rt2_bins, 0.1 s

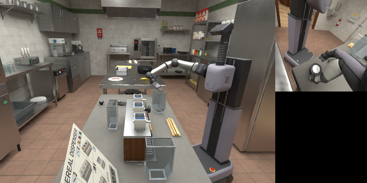R 346 -393 52, -39 -2 -92, -7 100 0, 57, tips 13 5 105, 20 74 105, 5 75 106, -8 34 55. Base. Camera 1128 875 563, -37 -87 -33, -92 38 2

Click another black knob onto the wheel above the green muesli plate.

0 128 128 125 128 128 128 73 128 128 128 128 128 128 128 128 128 128 128 128 128 128 128
